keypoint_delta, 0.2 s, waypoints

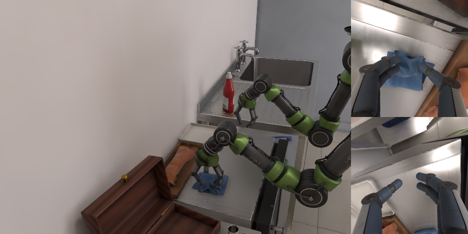R 311 778 1420, -4 100 -2, 79 2 -61, 28, tips 0 -24 146, 12 22 146, -12 22 146. L 89 806 998, 4 100 -1, -98 4 21, 37, tips 0 28 145, 12 -26 147, -12 -27 147. Base. Camera 856, -2 46 89, 100 5 0

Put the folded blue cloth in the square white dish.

Rt500500500i500500500m500501500 L500490500493501501506500499t500503500i500497500m500498500 B500500500
